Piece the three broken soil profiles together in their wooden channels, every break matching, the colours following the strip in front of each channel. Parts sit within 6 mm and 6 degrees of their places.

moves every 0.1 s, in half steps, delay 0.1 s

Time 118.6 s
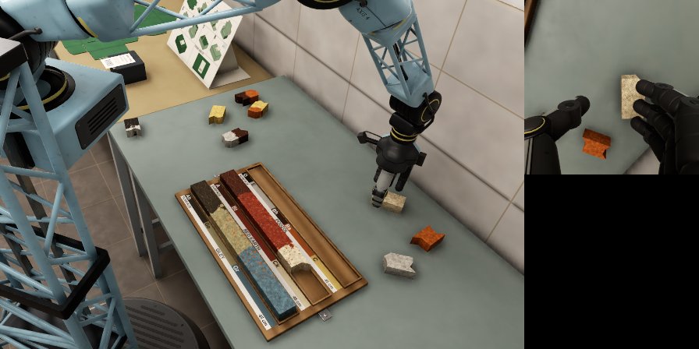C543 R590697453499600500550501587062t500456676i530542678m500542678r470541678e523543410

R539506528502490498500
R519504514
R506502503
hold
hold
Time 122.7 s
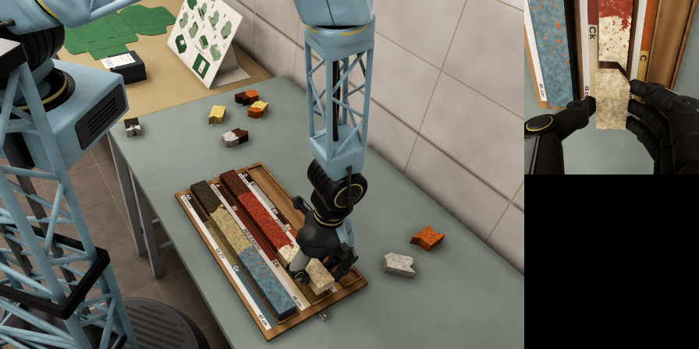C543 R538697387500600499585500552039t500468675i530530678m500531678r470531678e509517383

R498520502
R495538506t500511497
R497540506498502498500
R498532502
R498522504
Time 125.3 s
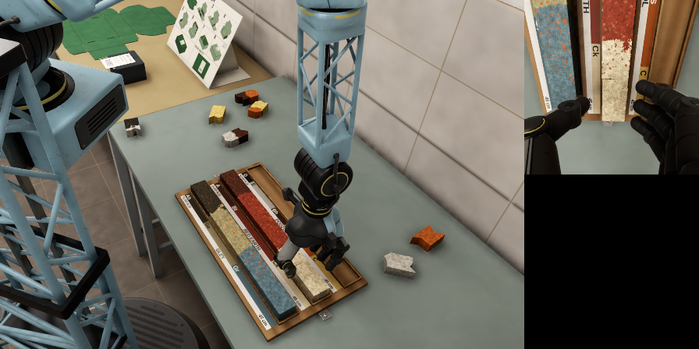C543 R531697394501600499586500551062t500457676i530541678m500542678r470542678e510515392

R421500587
R419500589500504500500
R419500587500504502500
R417500586500504502500
R417500590500504502500e477504628
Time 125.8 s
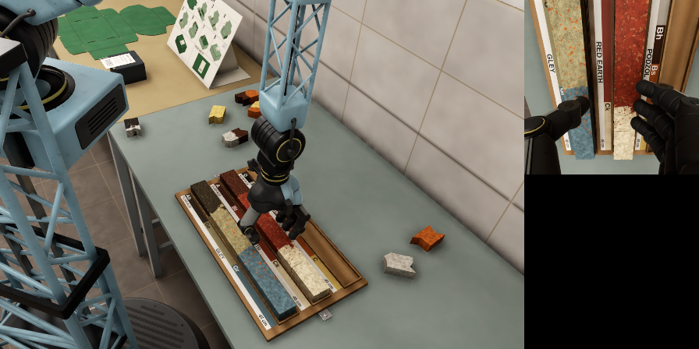C543 R511697416501600500588499548062t500456676i530542678m500542678r470542678e509513422

R417500590e471506630
R417500592500504500500e464506621
R415500590
R415500588500504502500
R415500590500504502500
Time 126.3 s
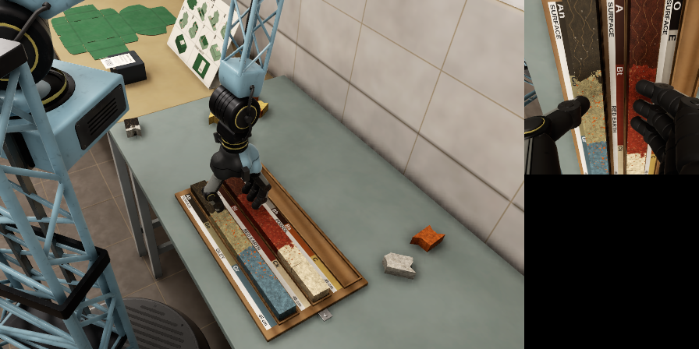C543 R489697441501600500590499544062t500456676i530542678m500542678r470542678e501514455

R417500590500504500500
R417500590500504500500
R417500590
R417500590500504502500
R417500590
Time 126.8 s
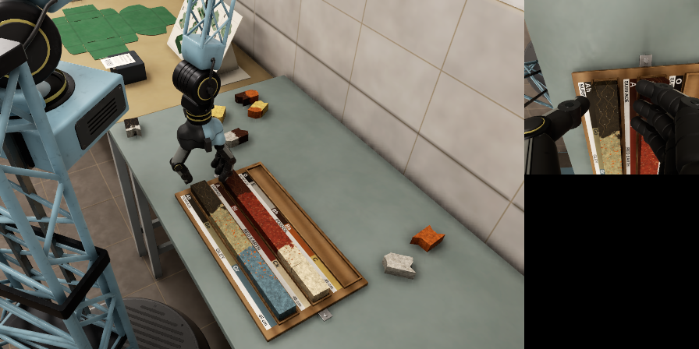C543 R469697462501600499591500541062t500456676i530542678m500542678r470542678e483515483

R417500590502504500500
R415500590502504500500
R417500590
R417500590500502500500
R417500588500504500500
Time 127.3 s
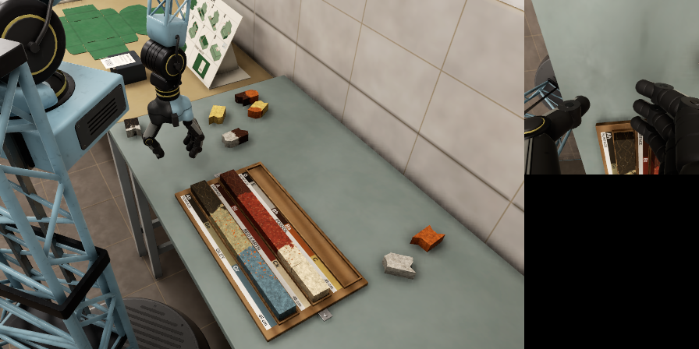C543 R444697489500600500593500538062t500456676i530542678m500542678r470542678e458514503

R417500588502504500500
R419500591502504500500
R419500591500504500500
R417502590500504500500
R421504585
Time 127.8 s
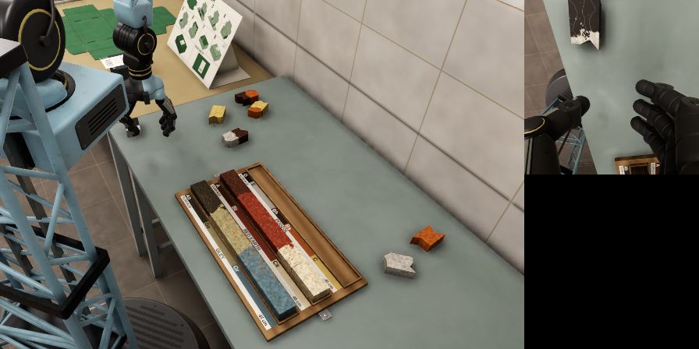C543 R422697513501600499594500534062t500456676i530542678m500542678r470542678e427513515

R430506576502502500500
R446506561
R462508542500502500500
R480506524
hold
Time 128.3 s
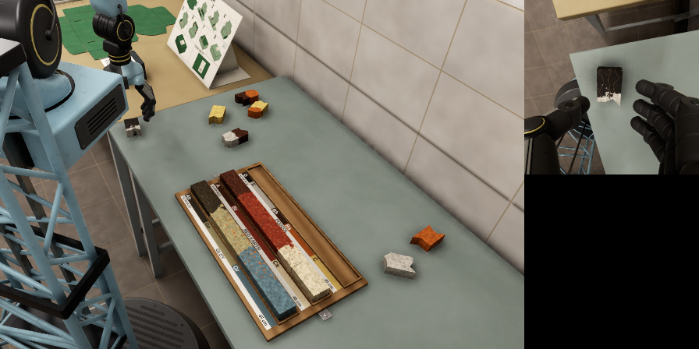C543 R405699531501600499595500532062t500456676i530542678m500542678r470542678e402515519

hold
hold
R500500500
R500512500t500503500i500496500m500497500r500497500
R500534498502498500500t500507500i500493500m500493500r500493500
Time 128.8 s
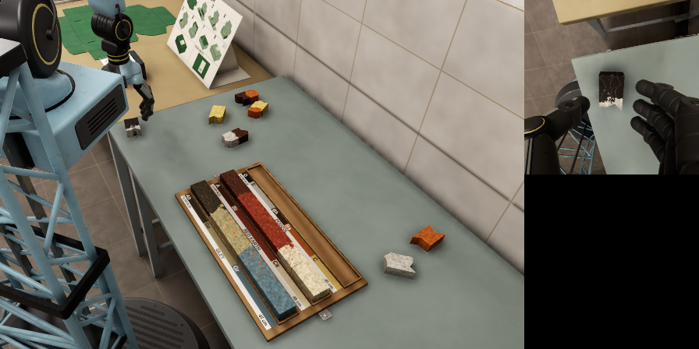C543 R404699532500600500595500532062t500456676i530542678m500542678r470542678e401516519

R500548498502496502500t500510500i500490500m500490500r500490500
R500552498t500507500i500495500m500494500r500494500
R502540500500498500500t500506499i500497499
R498526500t500501500i500499500m500499500
R500514500i500496500m500496500r500496500
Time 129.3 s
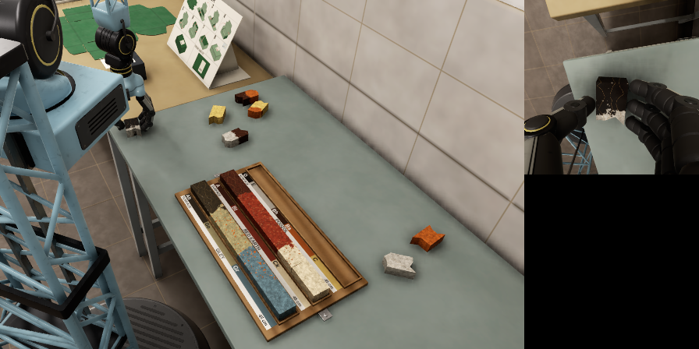C543 R404710532500600500594500534045t500465676i530533678m500533678r470533678e406526524

Rt500505500i500498500r500497500
Rt500514496i500493498m500493498r500493498
Rt500523493i500490497m500490497r500490497
Rt500519494
R500488500t500517495r500491498
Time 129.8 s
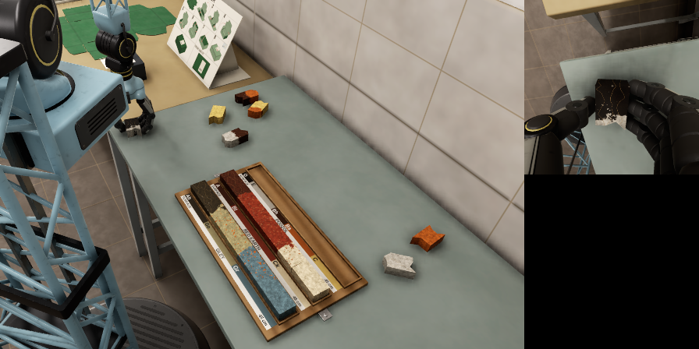C543 R404712532500600500594500534039t500468675i530530677m500530678r470531677e406528525

R500468498t500516495i500491498m500491498
R504452498t500515496r500492498
R511444495t500514496i500492498m500492498
R527450487
R551464473500498500500
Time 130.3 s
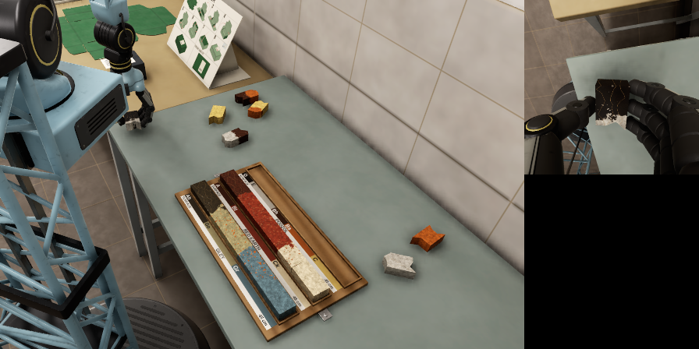C543 R405703532500600500594500534039t500468675i530530678m500530678r470531677e405520521

R576480461500496500500t500513496
R597492451500494500500
R608498446500494502500
R610500444500494502500
R610500442500494500500
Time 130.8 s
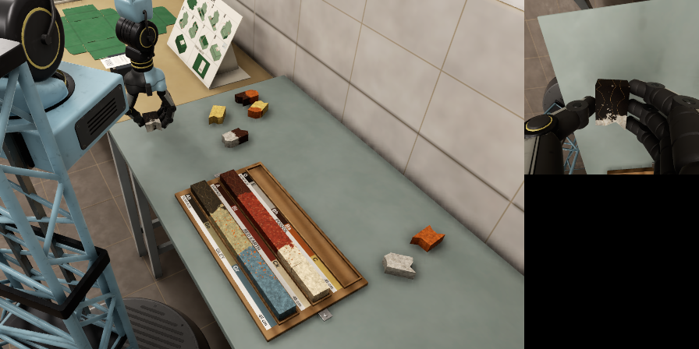C543 R426698521500600501593500538039t500468675i530530678m500530678r470530677e428514515

R608500442
R608498444498496500500
R610498444500494500500
R612500445500494500500
R610500442500494500500
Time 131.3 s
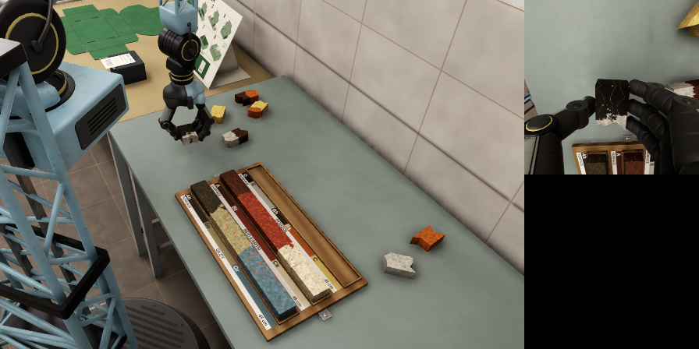C543 R455698506500600500591500542039t500468675i530530678m500530678r470530677e457514503

R610500444500494500500
R610500444500494498500
R610498444500496498500
R608498444500496500500
R604500448500494500500
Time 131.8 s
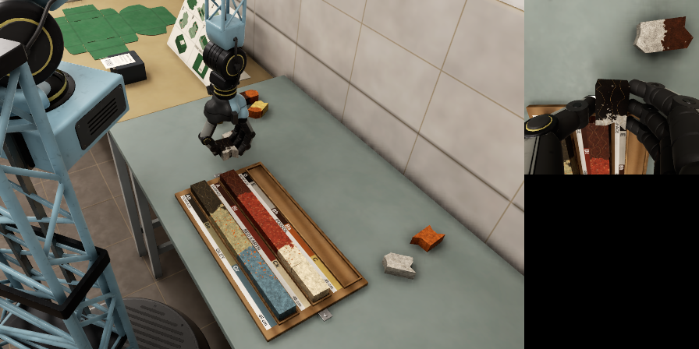C543 R485698491500600500588500547039t500468675i530530678m500530678r470530677e480514485

R593504453
R574506463500496498500
R551506475
R527504487
R513502495
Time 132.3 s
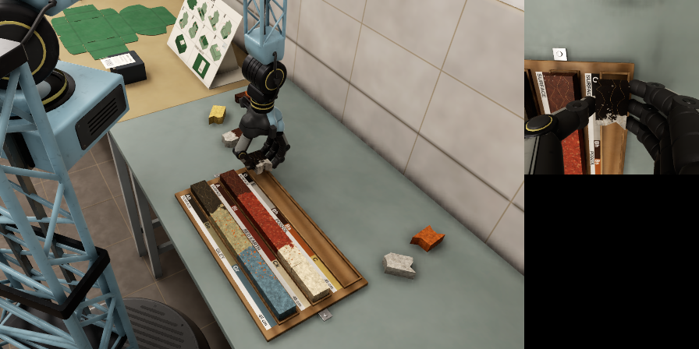C543 R507699480500600500586500550039t500468675i530530678m500530678r470530677e494516470

hold
R498498500
hold
hold
R494514503500498500500
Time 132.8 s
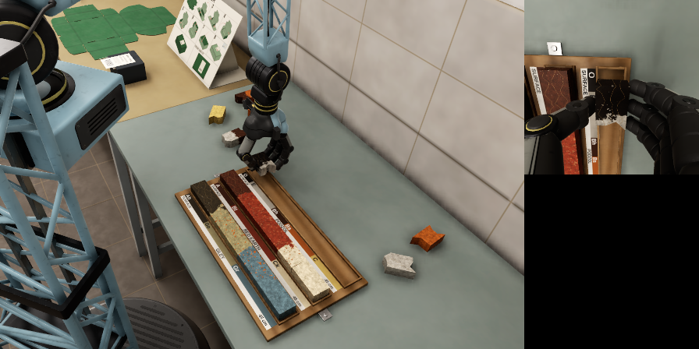C543 R509699479500600500586500550039t500468675i530530678m500530678r470530677e495517469

R489528507500496500500
R491534507
R495530506
R498524502
R498520502
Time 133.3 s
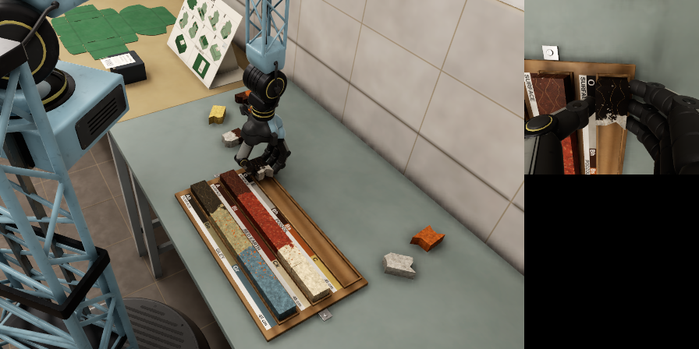C543 R507706481500600500585500552039t500468675i530530678m500530678r470530677e496523473

R498512502
R498510504
hold
Rt500514496m500491498
hold
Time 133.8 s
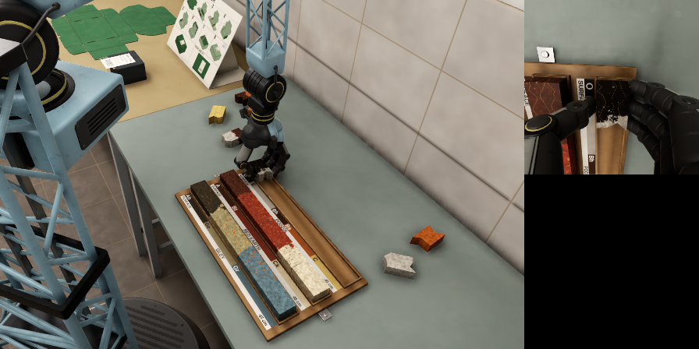C543 R507708481500600500585500552039t500469675i530530678m500531678r470531677e497525474

hold
R498492500
R498480498
R500478498
R502480496
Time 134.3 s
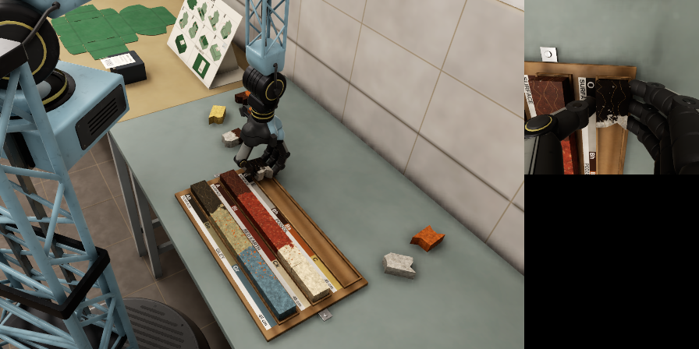C543 R507706481500600500585500552039t500468675i530530678m500530678r470531677e496523473

R502488498
hold
hold
R500484498505502492500
R500476496510502485500
